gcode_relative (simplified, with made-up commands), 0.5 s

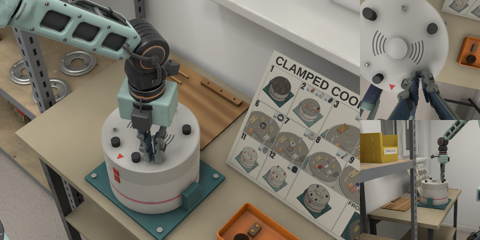R 410 -71 921, 0 0 -100, 57 -82 0, 8. Base. Camera 43 -602 1754, 42 51 -75, 76 -65 -2

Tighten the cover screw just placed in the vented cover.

G91 G1 X-0.6 Y0.1 Z-0.1 A0.3 B-0.2 C-28.4 S0.0
